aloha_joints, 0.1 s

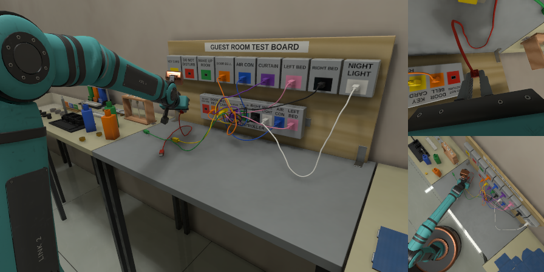R joints -42 7 106 10 11 -11, 673 562 125, 60 58 -55, -70 72 0, 16. Camera 208 -393 446, 47 79 -39, 85 -53 -5
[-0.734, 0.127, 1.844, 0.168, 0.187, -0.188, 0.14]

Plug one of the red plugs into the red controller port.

[-0.744, 0.141, 1.829, -0.296, 0.196, 0.326, 0.00]
